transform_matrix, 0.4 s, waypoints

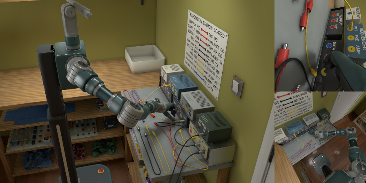R 606 -140 33, 64 -29 -71, 40 92 -1, 10, tips 17 29 106, 18 64 108, 6 44 74, -10 40 66, -22 39 60. Base. Camera 72 -1411 1031, 19 84 -51, 97 -23 -1
matrix: -0.656 0.402 0.638 0.606 0.277 0.916 -0.291 -0.140 -0.701 -0.014 -0.713 0.033; gripper: 0.010; thumb: 0.017 0.029 0.106; index: 0.018 0.064 0.108; middle: 0.006 0.044 0.074; ring: -0.010 0.040 0.066; little: -0.022 0.039 0.060
base: 0.000 0.000 0.000

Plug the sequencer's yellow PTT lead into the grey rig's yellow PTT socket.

matrix: -0.626 0.472 0.621 0.604 0.338 0.881 -0.330 -0.141 -0.703 0.003 -0.711 0.032; index: 0.017 0.064 0.108; little: -0.021 0.039 0.060
